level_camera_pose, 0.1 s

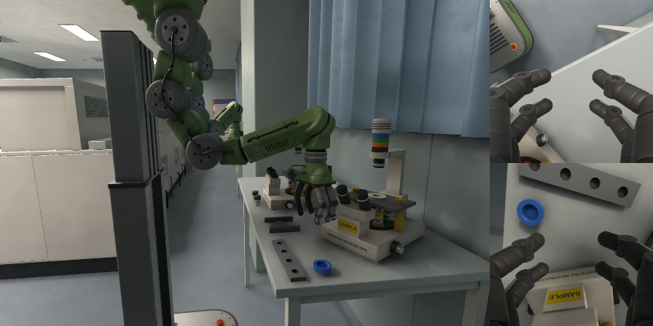R 189 267 683, 0 100 -1, -41 1 91, 54, tips 18 -35 147, 18 35 146, -18 35 146, -18 -34 147. L -56 203 1449, 0 100 0, 40 0 92, 42, tips 19 29 146, 18 -29 146, -18 -29 146, -18 29 147. Base. Camera 1195, 0 17 99, 100 2 0
R547567421500600499459501591054t500500500i500500500m500500500r500500500 L486551612500600500540500592042t500500500i500500500m500500500r500500500 B500500500

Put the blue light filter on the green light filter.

R548577409500600499464501593054i500501500 Lr500500499
